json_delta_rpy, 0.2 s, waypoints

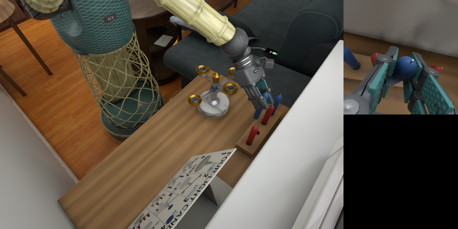R 940 178 185, 67 5 -74, 9 -100 1, 20. Base. Camera 1131 -319 752, -51 32 -80, 62 78 -9

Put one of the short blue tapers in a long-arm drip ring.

{"arm": {"position": {"x": -43.2, "y": 20.9, "z": 22.7}, "rotation": {"roll": 0.0, "pitch": 0.4, "yaw": 6.7}, "grip": 0.10}, "base": {"forward": 0.1, "left": 0.0, "turn_left": 0.0}}
